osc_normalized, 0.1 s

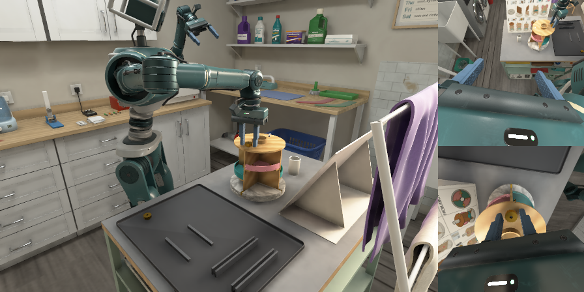R 452 -296 209, 1 0 -100, -91 42 0, 35. L 276 283 538, 61 -48 -63, -75 -61 -26, 110. Base. Camera 382 -1131 532, -4 93 -37, 100 3 -1

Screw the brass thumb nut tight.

[0.002, 0.000, -0.003, -0.001, -0.001, 0.009, 0.34, 0.000, 0.000, 0.000, 0.000, 0.000, 0.000, -1.00, 0.000, 0.000, 0.000]
